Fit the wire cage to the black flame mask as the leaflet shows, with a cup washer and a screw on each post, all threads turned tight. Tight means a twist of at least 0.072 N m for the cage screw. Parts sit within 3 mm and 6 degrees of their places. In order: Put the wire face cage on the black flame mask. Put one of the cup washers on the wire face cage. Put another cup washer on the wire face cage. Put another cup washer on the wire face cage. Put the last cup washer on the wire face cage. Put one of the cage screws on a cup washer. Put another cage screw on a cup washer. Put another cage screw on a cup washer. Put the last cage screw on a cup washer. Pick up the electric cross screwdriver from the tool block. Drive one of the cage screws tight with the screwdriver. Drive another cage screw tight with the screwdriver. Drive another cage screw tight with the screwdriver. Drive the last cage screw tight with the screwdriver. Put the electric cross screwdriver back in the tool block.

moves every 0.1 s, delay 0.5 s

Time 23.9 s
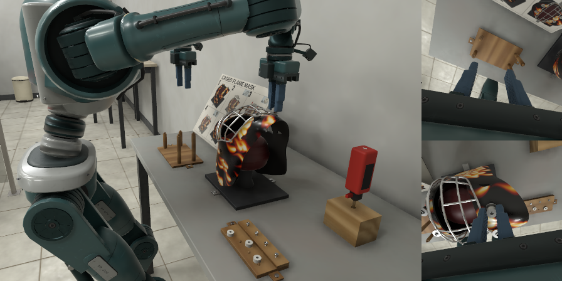C521 R547557453500600500542500409016e525495382 L479559544500600500559500420046e413505580

R500500500500500500510
R500500500500500500509
hold
hold
R500497500e499496500
R500491500e498493499
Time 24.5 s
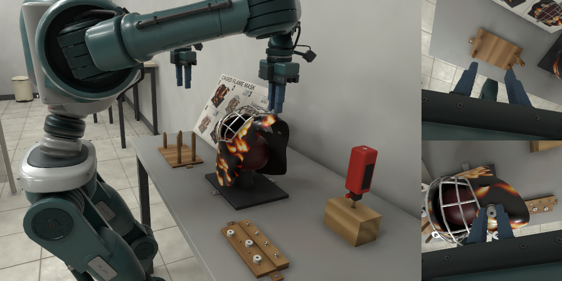C521 R547558453500600500542500409019e525496382 L479559544500600500559500420046e413505580

R494484491500499500500e496491490
R485479476500498500500e491489473
R477483463501496500500
R472494457500495500500
R471507456500495500500
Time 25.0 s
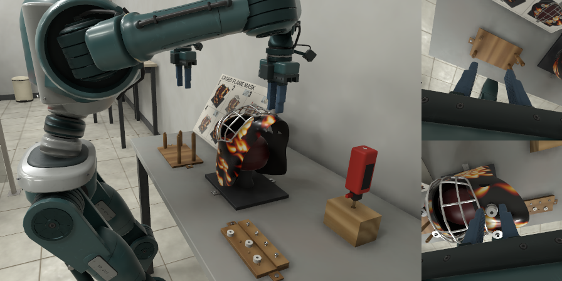C521 R547557453500600500542500409025e525495382 L479559544500600500559500420046e413505580

R472516457500496500500
R473524459499496501500
R475532462499495501500
R478538466500495501500e480518467
R481543471500495500500
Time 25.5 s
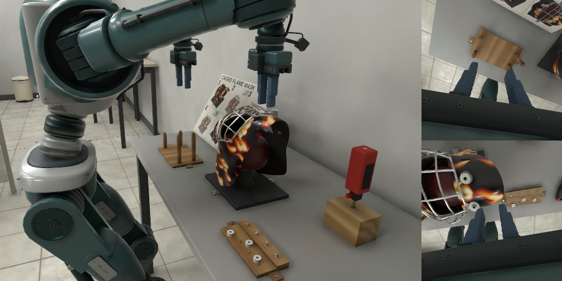C521 R535551435501600501548500412025e518493361 L479559543500600500559500420046e413505580

R484546476499495500500
R487550480499495501500
R490552484500496500500
R492553487500496500500
R494551491500495500500e503515502
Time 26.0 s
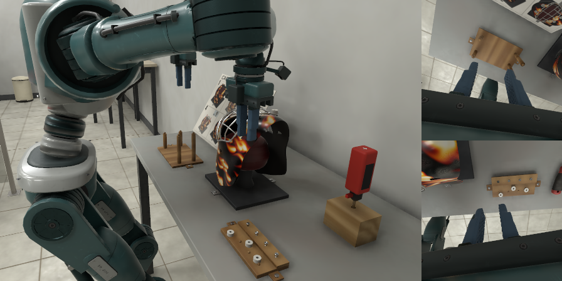C521 R522568416501600501555500417025e508503342 L479559543500600500559500420046e413505580

R497549494500495500500e507512508
R498542497500496500500
R499533499
R500520500500499499500
R500508500
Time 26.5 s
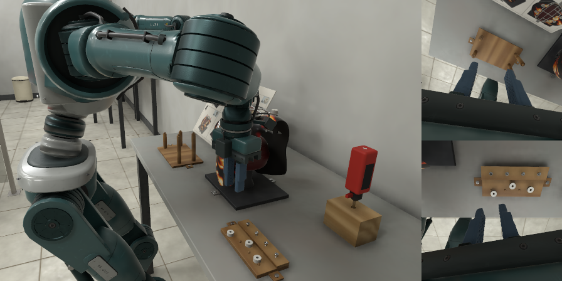C521 R517596408500600500562500422025e506513339 L479559543500600500559500420046e413505580

hold
R500500500
hold
R500505500
R500513500e500511501
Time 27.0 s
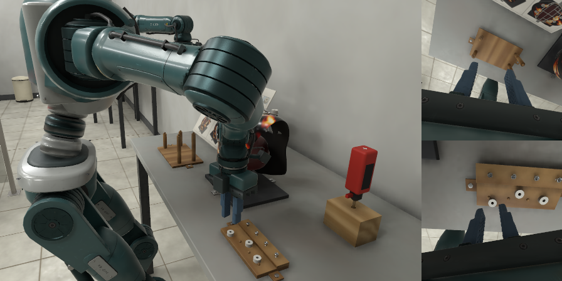C521 R516611407500600500566500424025e509518342 L479559543500600500559500420046e413505580

R500518499e500514502
R500518499
R501515500
R500512500
R500507500
hold
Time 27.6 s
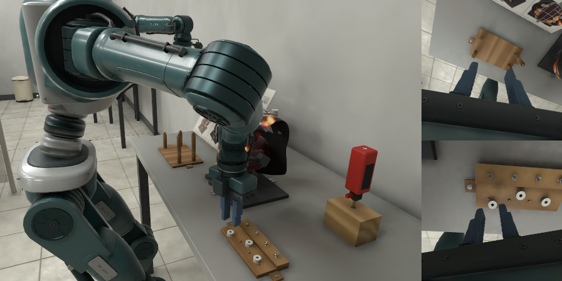C521 R516615407500600500565500424025e509522343 L479559544500600500559500420046e413505580

hold
hold
R500500500500499500475
hold
hold
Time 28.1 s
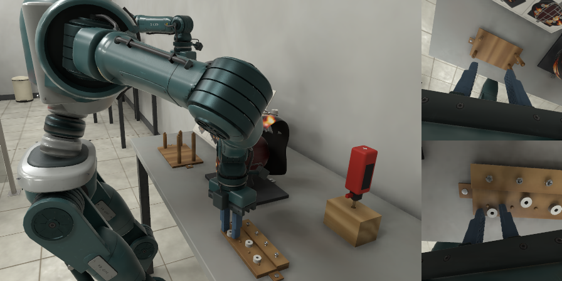C521 R517621407501600500565500424025e510524344 L479559543500600500559500420046e413505580

hold
R500497500
R500491500
R500479500500502500500
R501463502500503500500
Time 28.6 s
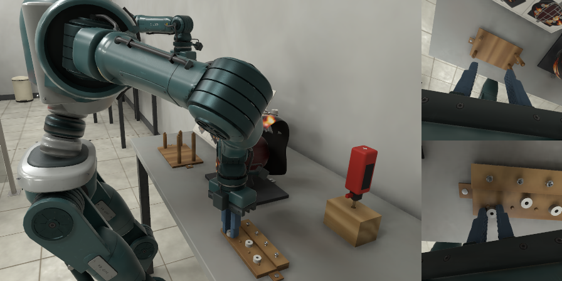C521 R517621407501600500566500425016e510524344 L479559544500600500559500420046e413505580

R502452504500504501500
R502450506500505501500
R503450508500505500500e498482496
R505451511500505500500e501480501
R506452515500505501500
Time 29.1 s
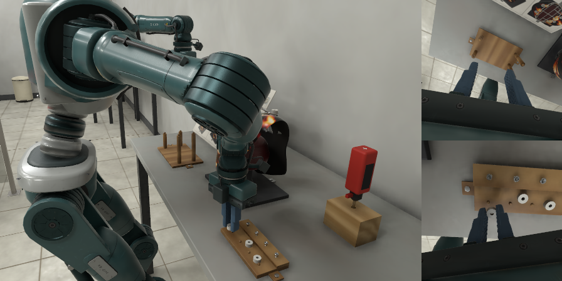C521 R517612407501600501564500423016e508521341 L479559543500600500559500420046e413505580

R507453518500505501500
R509454521500504500500
R511456524500504500500
R511458527500505500500
R512460529500505500500e516477529
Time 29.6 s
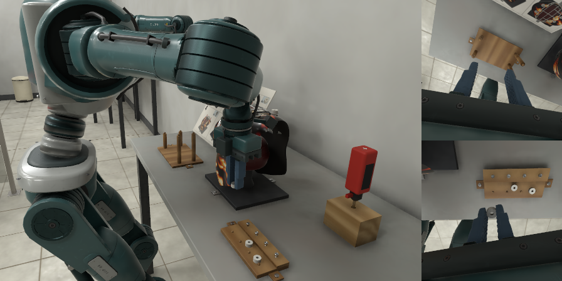C521 R519585412500600501557501418016e507511340 L479559544500600500559500420046e413505580

R514463532500505500500
R515466535500504500500
R515471536500504500500
R516478536500504500500
R514488532500504500500
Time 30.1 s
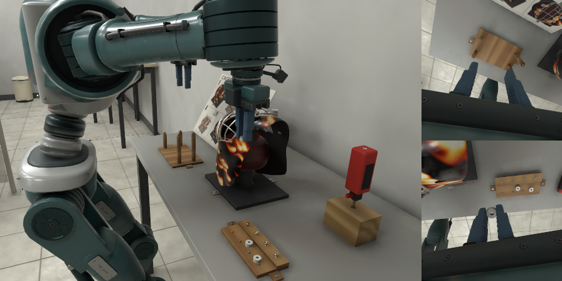C521 R524564423500600501551500414016e513504348 L479559543500600500559500420046e413505580

R510501524500503500500
R506506514
R503504505
hold
hold
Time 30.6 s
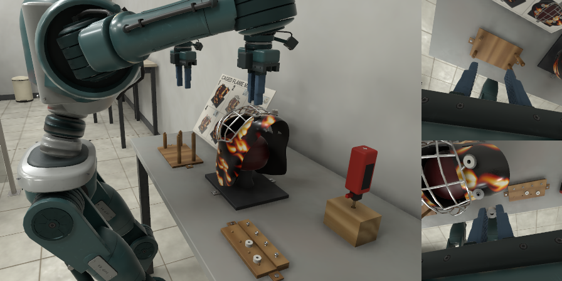C521 R533548444500600500543500410016e522493370 L479559544500600500559500420046e413505580

hold
R500507500
R499513500e501504500
R499515500e501504500
R500511500e500501499
R500506501e500500500
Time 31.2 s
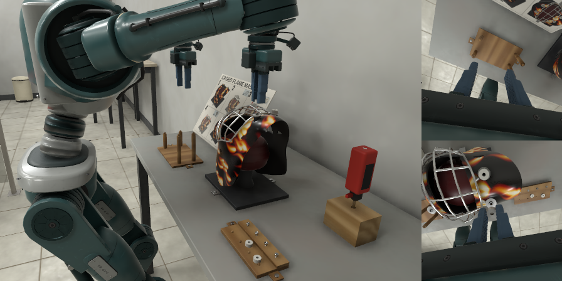C521 R534550447500600500542500409016e523494373 L479559543500600500559500420046e413505580

Re500500500
R500500500
hold
hold
hold
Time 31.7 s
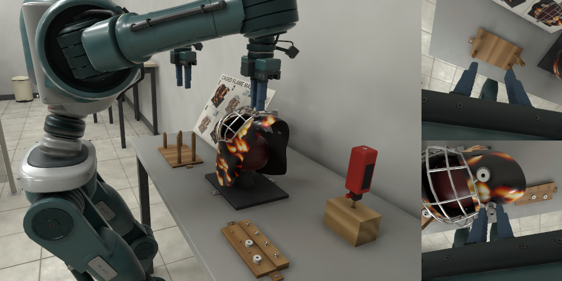C521 R534555447500600500542500409016e523495373 L479559543500600500559500420046e413505580

R500502500
R500503500
R500504500
R500504500
R500504500
R500500500
hold
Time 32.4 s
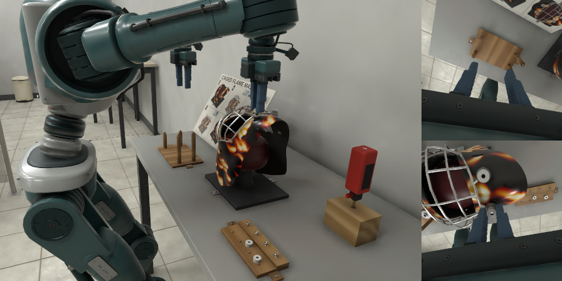C521 R534556447500600500542500409016e524496373 L479559544500600500559500420046e413505580

hold
hold
hold
hold
hold
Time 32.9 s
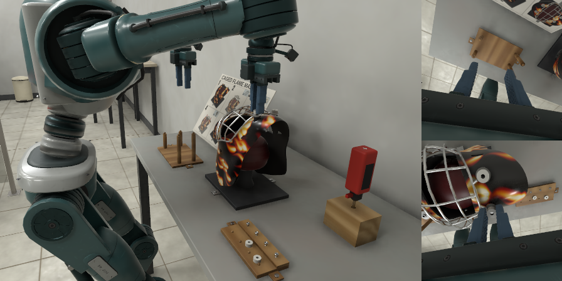C521 R534557447500600500542500409016e524496373 L479559544500600500559500420046e413505580

hold
hold
R500501499
R500502499
R500503500
R500503500
hold
hold
R499500500500500500510
R499500500500500500509
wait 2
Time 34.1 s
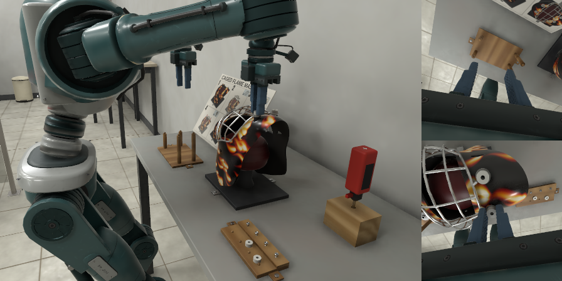C521 R534557447500600500542500409016e524496373 L479559544500600500559500420046e413505580

hold
R501495500
R500490498
R498485485
R495484468500501500500
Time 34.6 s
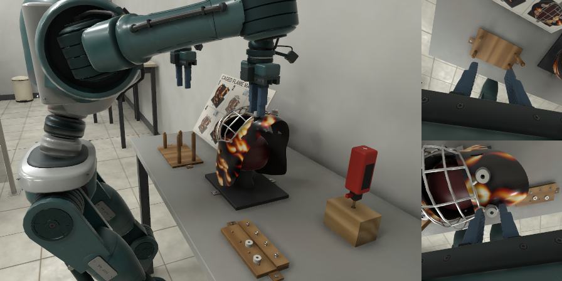C521 R534558447500600500542500409026e524496373 L479559544500600500559500420046e413505580

R494493457
R493506453
R493517454
R493523455e477514460
R494529459
R495534462
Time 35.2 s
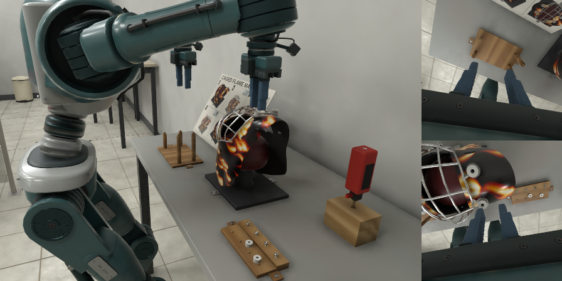C521 R533552438500600500541500409025e519496362 L479559544500600500559500420046e413505580

R496538467500501500500
R496541470
R496544475
R497546479
R498548484
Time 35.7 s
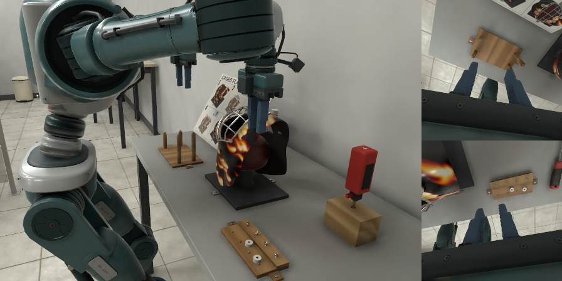C521 R529561417500600501541500409025e510502344 L479559543500600500559500420046e413505580

R498549487e501509499
R499546491
R500542495
R499535497500501500500
R500526499
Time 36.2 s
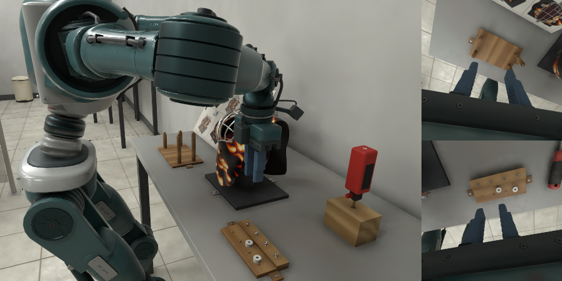C521 R527586401500600501541501409025e499514333 L479559544500600500559500420046e413505580

R500515500
hold
hold
hold
hold
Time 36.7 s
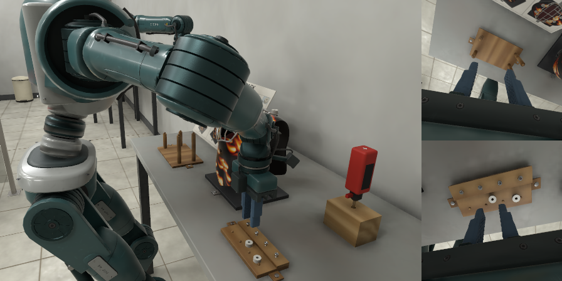C521 R527609397500600501540501408025e503518336 L479559543500600500559500420046e413505580

R501509500
R501517500
R500519499
R501516500
R500513500
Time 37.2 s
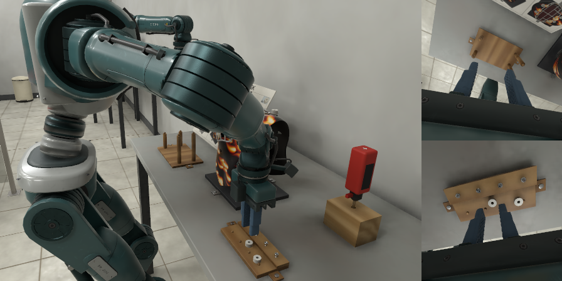C521 R527611397500600501540501408025e503519336 L479559544500600500559500420046e413505580

R500509500
R500505500
hold
hold
hold
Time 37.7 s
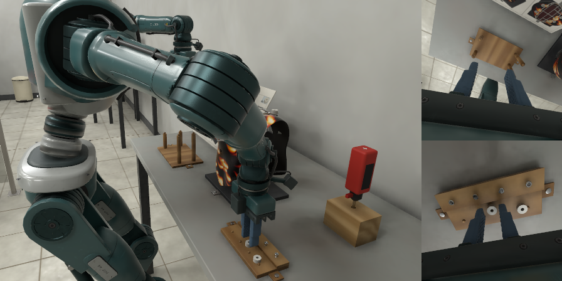C521 R527619397500600501539501408025e505522339 L479559543500600500559500420046e413505580

R500500500500500500475
hold
hold
hold
R500497500
R500491500
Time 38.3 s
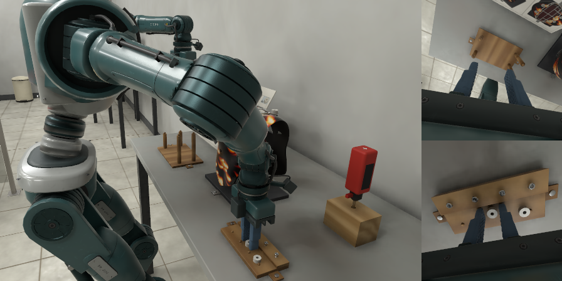C521 R527621397500600501539501408022e506523340 L479559544500600500559500420046e413505580

R500478501500496500500
R499461502500489500500e492484491
R499450505499485500500
R499447508499484500500
R498448512499483501500
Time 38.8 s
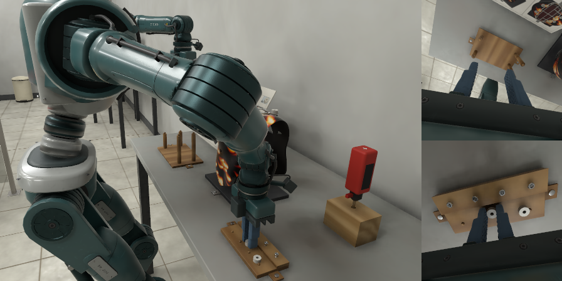C521 R527620397500600501539501408016e506523339 L479559544500600500559500420046e413505580

R498449516500483501500
R497451522500483501500
R497453526499483500500e514482513
R496456531499483500500e519479520
R496459535500484500500e521478526
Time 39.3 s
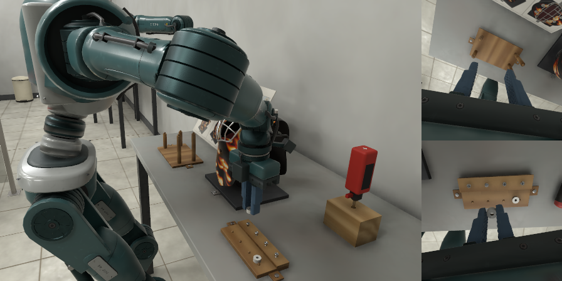C521 R527594401500600500562500421016e501514335 L479559543500600500559500420046e413505580

R495463538500484501500
R495466541500483500500
R494470545500483500500
R494474547500484500500
R494479549500484500500
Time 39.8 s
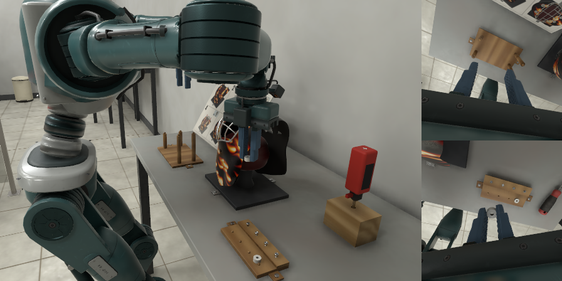C521 R525570415500600500583500444016e509505343 L479559543500600500559500420046e413505580

R493483551500483500500e516485549
R493488552501483500500e512487551
R493492553501483500500
R493497553500483500500
R493502553500484500500
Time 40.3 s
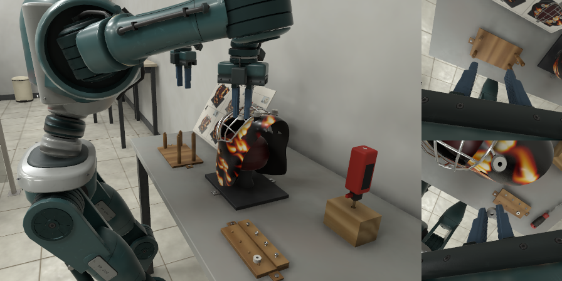C521 R522554439500600499596500472016e520495365 L479559544500600500559500420046e413505580

R494509550501484500500
R495516545501485500500e499508545
R497521535501487499500
R498523521500490499500
R499518509500493500500
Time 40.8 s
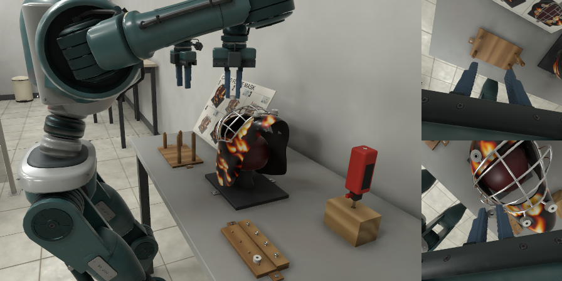C521 R518551468500600499600500504016e525492394 L479559544500600500559500420046e413505580

R500509502
hold
hold
hold
R501507500
